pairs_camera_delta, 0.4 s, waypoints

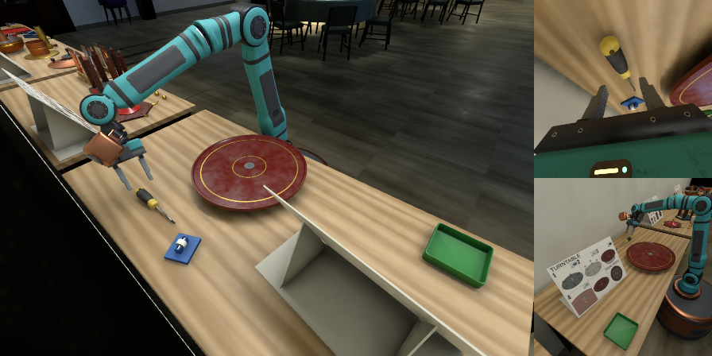R -395 10 777, 33 89 32, 75 -45 48, 55. Base. Camera 603, -2 -74 -67

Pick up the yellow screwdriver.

position x=+0 y=+15 z=+13 rotation rx=+0.1 ry=+0.4 rz=+0.0 | base forward=+0 left=+0 turn_left=+0.0
